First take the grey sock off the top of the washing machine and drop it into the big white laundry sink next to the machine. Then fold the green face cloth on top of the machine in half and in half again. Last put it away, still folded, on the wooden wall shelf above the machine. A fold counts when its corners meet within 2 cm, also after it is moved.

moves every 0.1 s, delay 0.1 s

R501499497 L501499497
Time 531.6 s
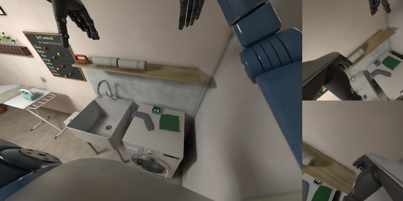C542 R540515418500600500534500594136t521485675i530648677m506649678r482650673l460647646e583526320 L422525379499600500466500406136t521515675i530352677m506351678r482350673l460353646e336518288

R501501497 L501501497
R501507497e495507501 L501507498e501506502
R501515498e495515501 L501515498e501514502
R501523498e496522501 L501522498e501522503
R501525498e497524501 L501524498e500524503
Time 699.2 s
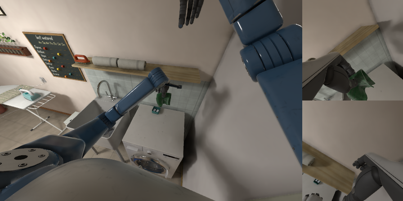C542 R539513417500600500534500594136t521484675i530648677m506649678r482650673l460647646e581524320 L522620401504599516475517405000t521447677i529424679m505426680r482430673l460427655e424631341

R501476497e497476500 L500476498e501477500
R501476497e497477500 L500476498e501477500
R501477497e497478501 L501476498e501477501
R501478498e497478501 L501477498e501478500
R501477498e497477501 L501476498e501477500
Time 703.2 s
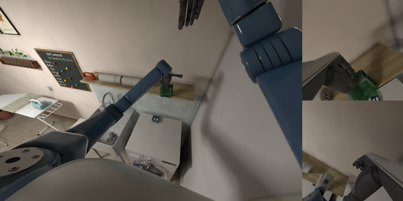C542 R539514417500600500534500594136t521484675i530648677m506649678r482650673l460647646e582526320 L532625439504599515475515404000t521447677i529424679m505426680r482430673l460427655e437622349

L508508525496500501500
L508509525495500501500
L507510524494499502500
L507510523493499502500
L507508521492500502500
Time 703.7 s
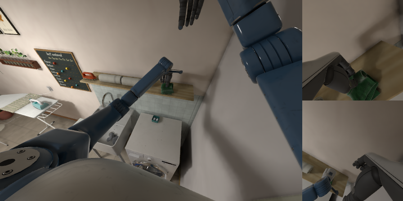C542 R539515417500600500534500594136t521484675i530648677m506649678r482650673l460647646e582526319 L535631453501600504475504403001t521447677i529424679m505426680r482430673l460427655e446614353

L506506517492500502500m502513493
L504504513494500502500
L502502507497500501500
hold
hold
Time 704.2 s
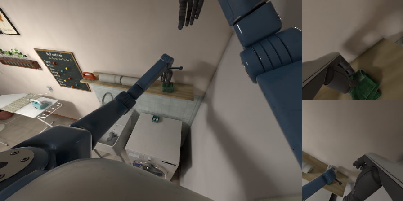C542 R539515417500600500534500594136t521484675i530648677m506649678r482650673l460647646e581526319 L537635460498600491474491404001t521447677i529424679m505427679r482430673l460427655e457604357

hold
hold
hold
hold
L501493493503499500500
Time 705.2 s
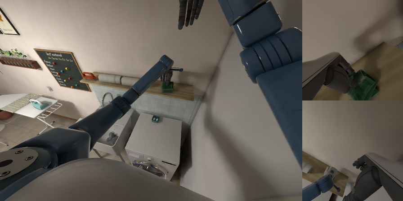C542 R539515416500600500534500594136t521484675i530648677m506649678r482650673l460647646e581526319 L536629454501600506476506403000t521447677i529424679m505426680r482430673l460427655e449611355

L498486483505501499500
L498486485505500499500
L499488485504500499500
L499489486504500499500
L499492490
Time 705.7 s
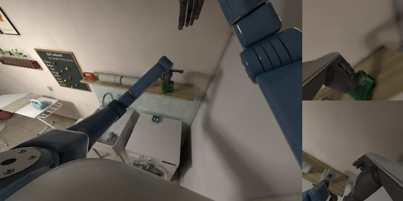C542 R539515417500600500534500594136t521484675i530648677m506649678r482650673l460647646e582526319 L534622447504599516476516404000t521447677i529424679m505426680r482430673l460427655e442616353

hold
hold
hold
hold
hold
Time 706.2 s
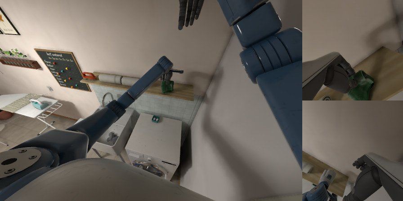C542 R539515417500600500534500594136t521484675i530648677m506649678r482650673l460647646e582526320 L534621446504598517476518405000t521447677i529424679m505426680r482430673l460427655e440617352

hold
hold
hold
L500498498500504500500
L499498498500508500500
L497498498500512500500
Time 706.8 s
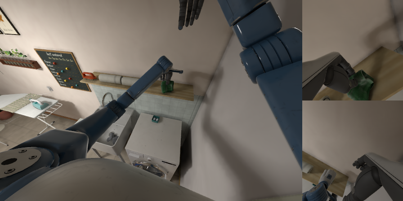C542 R539515417500600500534500594136t521484675i530648677m506649678r482650673l460647646e582526320 L534621446504599517472517406000t521447677i529424679m505426680r482430673l460427655e440617352

L497498497500514499500
L497499498499514499500
L499500500499512500500
L502504504497507501500
L505509509496503502500
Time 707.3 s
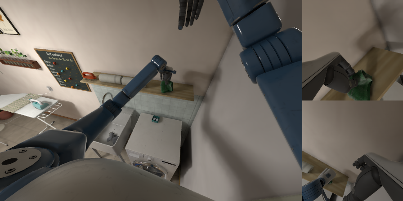C542 R539515417500600500534500594136t521484675i530648677m506649678r482650673l460647646e582526319 L533621446507599514452516414000t522446677i529423679m505426680r482430673l460427655e434616352

L507513512495500502500
L507514513495500503500
L506513512495499503500
L506513512494498503500
L506513512494498504500
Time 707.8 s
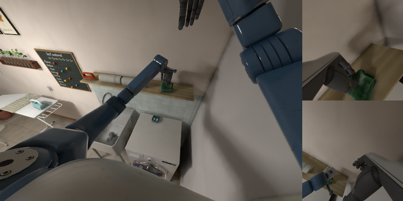C542 R539515417500600500534500594136t521484675i530648677m506649678r482650673l460647646e582526319 L535628452503600505450506413000t522447677i529423679m505426679r482430673l460427655e441611355

L505512512494498505500
L506510510494498504500
L505508507495498503500
L503504503498499502500
hold
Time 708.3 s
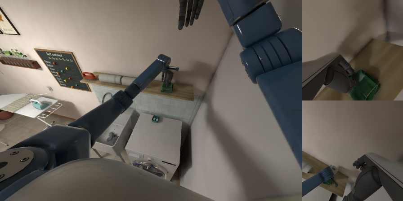C542 R539515417500600500534500594136t521484675i530648677m506649678r482650673l460647646e582526319 L537636459496600491454490412000t522447677i529424679m505427679r482430673l460427655e452603358

hold
L500499497
hold
hold
L502498498
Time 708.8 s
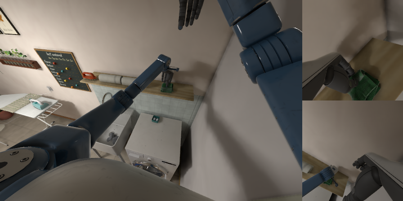C542 R539515417500600500534500594136t521484675i530648677m506649678r482650673l460647646e582526319 L537636459496600492454491412000t522447677i529424679m505427679r482430673l460427655e453603358

hold
L500498496500501500500
L497500494500504500500
L495501492500507500500
L495501492500507500500
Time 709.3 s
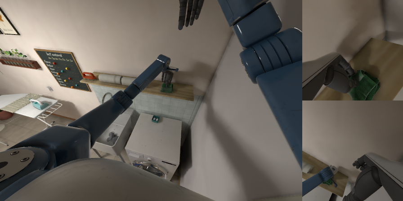C542 R539515417500600500534500594136t521484675i530648677m506649678r482650673l460647646e581526319 L536636458496600493450491414000t522447677i529424679m505427679r482430673l460427655e452604358

L496500493500505500500
hold
L500499497499501500500
hold
hold
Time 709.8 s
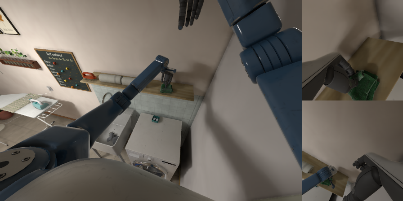C542 R539515417500600500534500594136t521484675i530648677m506649678r482650673l460647646e582526319 L535637457496600493445491417000t522447677i529424679m505427679r482430673l460427655e449605358

hold
hold
L502498500499496501500
L503498503498492502500i499522491r500499500
L505497504497491502500t502474490i500514494m501506496r500495500l500496500
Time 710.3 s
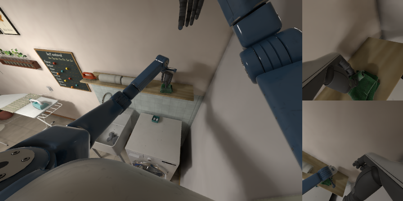C542 R539515417500600500534500594136t521484675i530648677m506649678r482650673l460647646e582526319 L536637457495599491448490415000t522447677i529424679m505427679r482430673l460427655e450604358

L505496504497491502500t501493497i501500498m501494498r500491500l501492500
L506496502t500507500i501486501m500487500r500485500l500484500
L503497501500498502500t499510500i500489499m500487499r500490499l500490500
L502497501t499511500i500491498m500490499r500490500l500491500
L502496501501500500500t500505500i500498498m500496499l500495500
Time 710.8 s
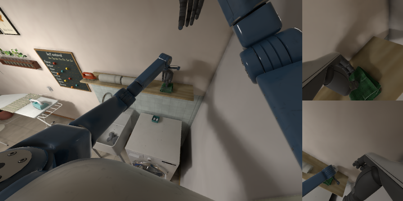C542 R539515417500600500534500594136t521484675i530648677m506649678r482650673l460647646e581526319 L537636459493599487457485411020t521453677i530412679m505413678r482416672l461413655e456599359

L502493503502498499500t500501500i500501500m501500500
L503488504503497499500t500501500i500500501m500499500r500497500l500497500
L505483502503499499500m500499500l500498500
L506481497502502499500t500502500i500498500m500498500r500498500l500498500
L507481491501508499500
